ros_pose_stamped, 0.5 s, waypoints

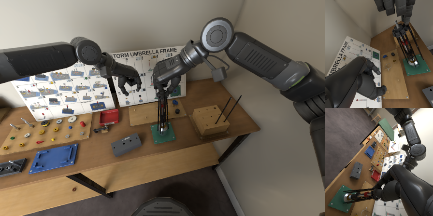R 447 4 292, 18 11 -98, -20 98 7, 0, tips 15 36 125, 17 50 125, 6 44 66, -10 41 59, -22 40 54. L 537 140 222, 0 0 -100, -57 82 0, 20, tips 15 -22 124, 15 -71 125, 6 -44 75, -10 -41 66, -21 -39 59. Base. Head 1 44. Camera 112 2 592, 67 1 -75, 2 -100 0
right_pose: {position: {x: 0.4469, y: 0.0044, z: 0.2917}, orientation: {x: -0.094, y: 0.990, z: 0.046, w: 0.097}}
right_gripper: {position: 0.0000}
right_thumb: {thumb_x: 0.0148, thumb_y: 0.0363, thumb_z: 0.1252}
right_index: {index_x: 0.0170, index_y: 0.0502, index_z: 0.1251}
right_middle: {middle_x: 0.0062, middle_y: 0.0437, middle_z: 0.0664}
right_ring: {ring_x: -0.0097, ring_y: 0.0412, ring_z: 0.0593}
right_little: {little_x: -0.0215, little_y: 0.0402, little_z: 0.0535}
left_pose: {position: {x: 0.5374, y: 0.1397, z: 0.2219}, orientation: {x: 0.298, y: -0.955, z: 0.002, w: 0.000}}
left_gripper: {position: 0.0204}
left_thumb: {thumb_x: 0.0151, thumb_y: -0.0221, thumb_z: 0.1244}
left_index: {index_x: 0.0153, index_y: -0.0713, index_z: 0.1255}
left_middle: {middle_x: 0.0063, middle_y: -0.0435, middle_z: 0.0746}
left_ring: {ring_x: -0.0096, ring_y: -0.0405, ring_z: 0.0663}
left_little: {little_x: -0.0208, little_y: -0.0394, little_z: 0.0592}
base: {forward: 0.0000, left: 0.0000, turn_left: 0.000}
head: {pan: 0.019, tilt: 0.766}

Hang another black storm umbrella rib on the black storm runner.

right_pose: {position: {x: 0.4491, y: 0.0081, z: 0.2921}, orientation: {x: -0.094, y: 0.990, z: 0.047, w: 0.098}}
right_thumb: {thumb_x: 0.0159, thumb_y: 0.0449, thumb_z: 0.1223}
right_index: {index_x: 0.0179, index_y: 0.0464, index_z: 0.1239}
right_middle: {middle_x: 0.0061, middle_y: 0.0437, middle_z: 0.0668}
right_ring: {ring_x: -0.0098, ring_y: 0.0408, ring_z: 0.0600}
right_little: {little_x: -0.0213, little_y: 0.0403, little_z: 0.0534}
left_pose: {position: {x: 0.5375, y: 0.1397, z: 0.2225}, orientation: {x: 0.298, y: -0.955, z: 0.002, w: 0.000}}
left_gripper: {position: 0.0203}
left_thumb: {thumb_x: 0.0152, thumb_y: -0.0214, thumb_z: 0.1246}
left_index: {index_x: 0.0154, index_y: -0.0709, index_z: 0.1251}
left_middle: {middle_x: 0.0062, middle_y: -0.0429, middle_z: 0.0742}
left_ring: {ring_x: -0.0097, ring_y: -0.0406, ring_z: 0.0667}
left_little: {little_x: -0.0206, little_y: -0.0394, little_z: 0.0593}
base: {forward: 0.0001, left: 0.0001, turn_left: 0.000}
head: {pan: 0.017, tilt: 0.765}
